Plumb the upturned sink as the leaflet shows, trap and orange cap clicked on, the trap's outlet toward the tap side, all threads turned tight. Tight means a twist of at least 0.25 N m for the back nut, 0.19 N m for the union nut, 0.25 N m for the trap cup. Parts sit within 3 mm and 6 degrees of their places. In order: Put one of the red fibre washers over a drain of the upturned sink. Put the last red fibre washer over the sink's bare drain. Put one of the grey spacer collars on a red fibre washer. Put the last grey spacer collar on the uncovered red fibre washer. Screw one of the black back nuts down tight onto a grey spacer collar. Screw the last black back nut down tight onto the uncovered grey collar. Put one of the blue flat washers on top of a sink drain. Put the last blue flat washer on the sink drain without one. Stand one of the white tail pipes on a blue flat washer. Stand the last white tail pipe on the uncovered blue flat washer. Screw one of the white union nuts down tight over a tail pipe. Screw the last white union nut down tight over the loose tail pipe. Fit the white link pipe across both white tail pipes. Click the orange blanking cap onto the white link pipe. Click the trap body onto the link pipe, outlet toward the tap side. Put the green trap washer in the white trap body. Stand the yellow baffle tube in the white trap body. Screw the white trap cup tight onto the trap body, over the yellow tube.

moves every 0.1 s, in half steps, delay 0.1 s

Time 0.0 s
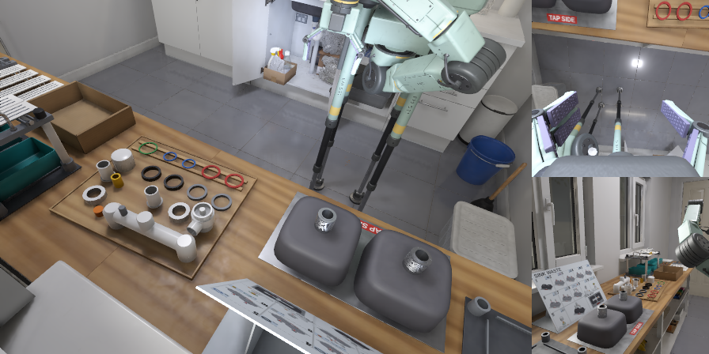C547 R549585437500600500408500539120e623568409

hold
R500494500
R500480500e500482500
R500464500e500464500
R500456500e500454500
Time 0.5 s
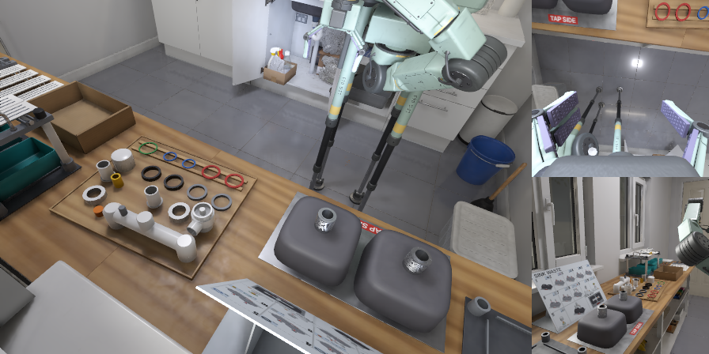C547 R549582437500600500408500539120e623566409

R500462500e501458498
R500472500e501470498
hold
hold
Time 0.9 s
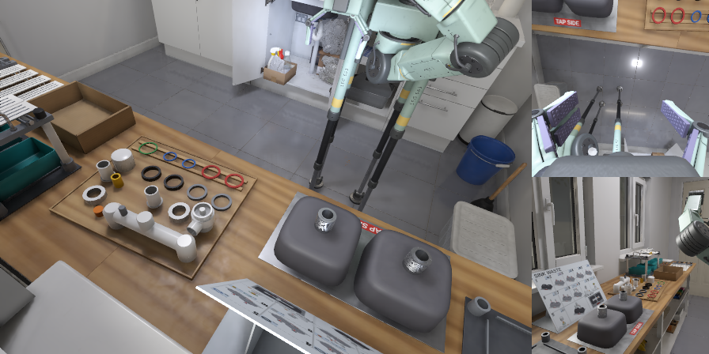C547 R549575437500600500408500539120e623558409

hold
hold
hold
B501498500
B503495501
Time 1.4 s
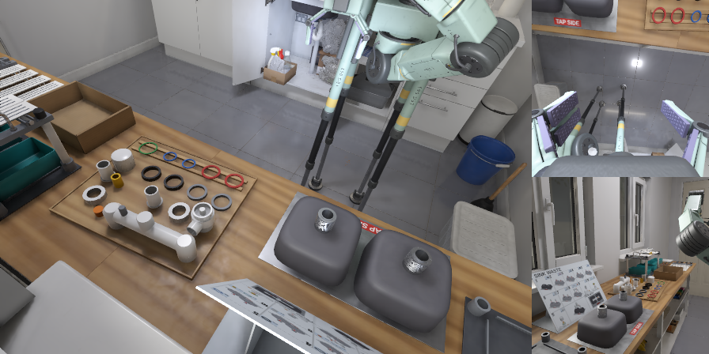C547 R549575437500600500408500539120e623558409

B506490502
B509485503
B512480503
B514475504
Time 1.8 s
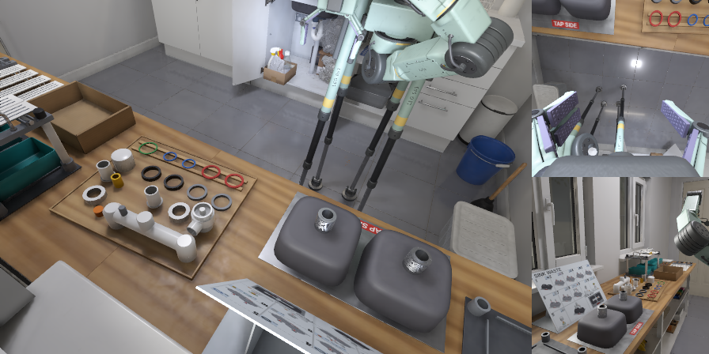C547 R543575436500600500408500539120e617558408

B516471505
B519467506
B521465506
B522462506
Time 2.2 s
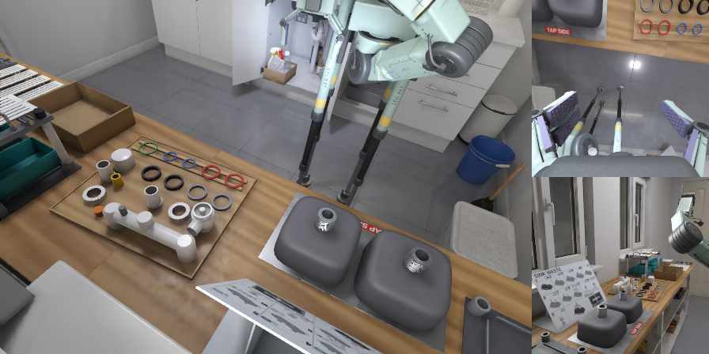C547 R531575433500600500407500537120e607558406

B523460507
B525458507
B526456508
B525456507
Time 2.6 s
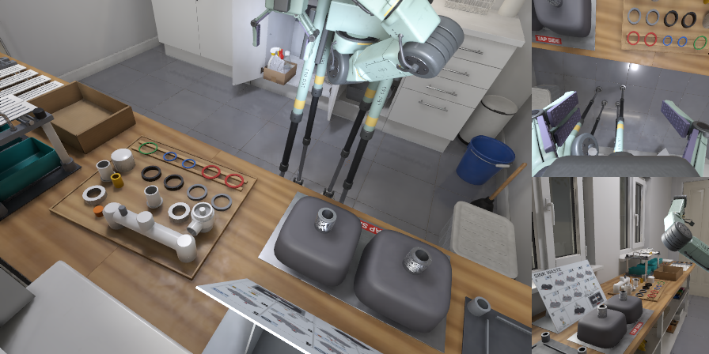C547 R513575428500600500406500535120e590558403

B525457508
B525457507
B524459507
B524459507
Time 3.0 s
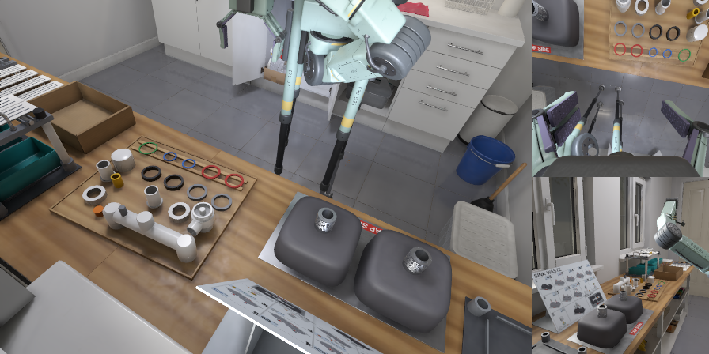C547 R494575423500600500406500533120e572557400

B523462507
B520465506
B519467506
B517471505
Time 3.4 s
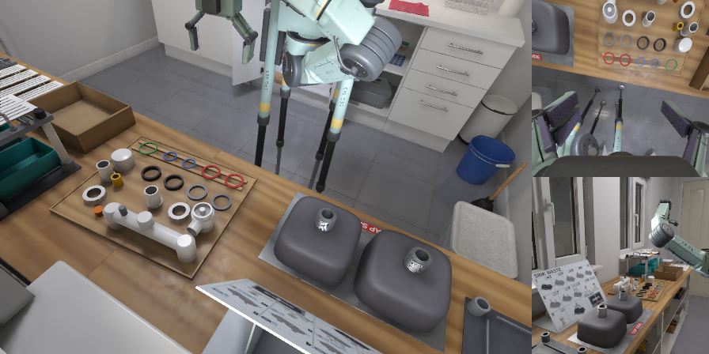C547 R478575417500600500405500531120e556557396

B514476504
B511480503
B509484503
B506489502
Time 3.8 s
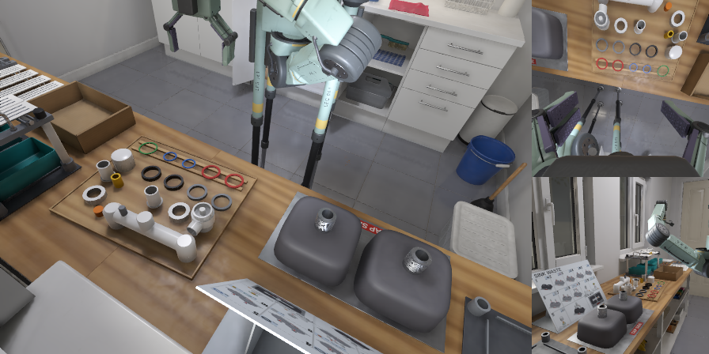C547 R468575414500600500405500530120e545557394

B504494501
hold
hold
hold
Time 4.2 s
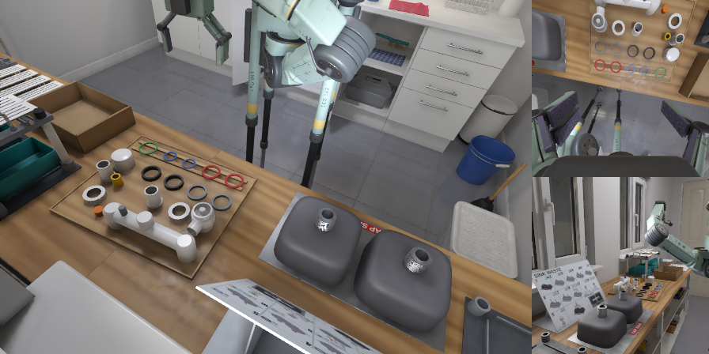C547 R466575413500600500405500530120e542557393

hold
hold
R501510498500498500500
R501526498500494500460
R503548497500486500460
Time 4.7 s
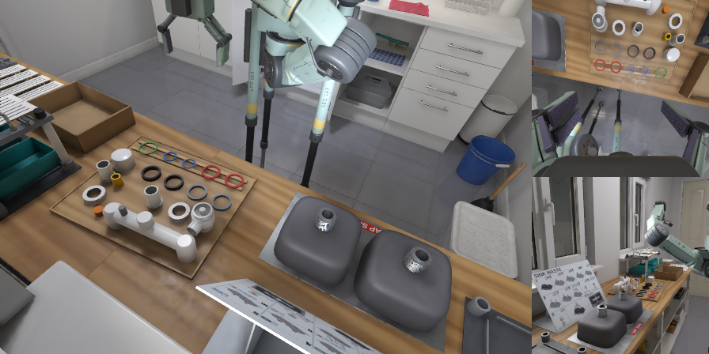C547 R466576413500600500404500529120e542558393

R504570495500480500460
R506594492500474500460
R506608492500470500461e539534494
R508616491500470500500e538534495
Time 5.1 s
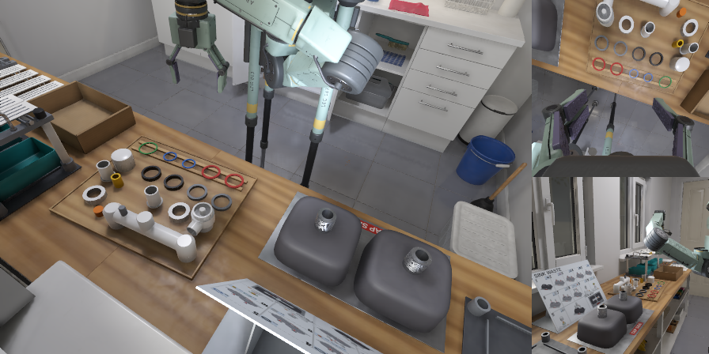C547 R467596412500600500401500510091e549565391

R508616491500470500500e534534494
R506616492500468500500
R506618492500468500500
R506618492500468503500
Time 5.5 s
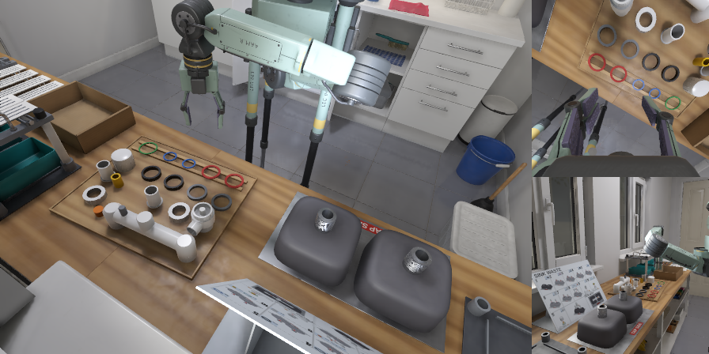C547 R468622410501600500401501487069e555572389

R508612491500468503500
R506596492500474500500
R505580494500478500500
R503554497499486502500
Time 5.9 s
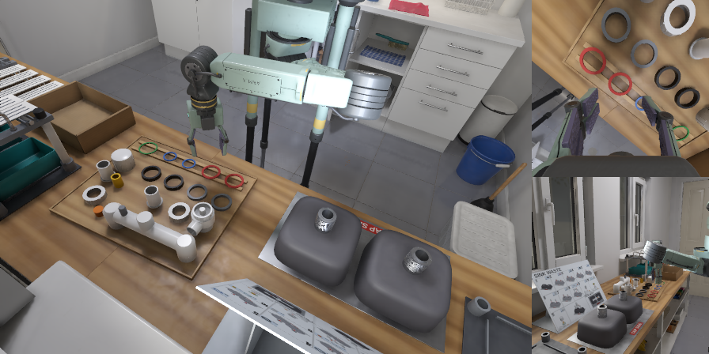C547 R470643409500600500405500468069e557579388

R504534498499490502500
R503516500
R500504500
hold
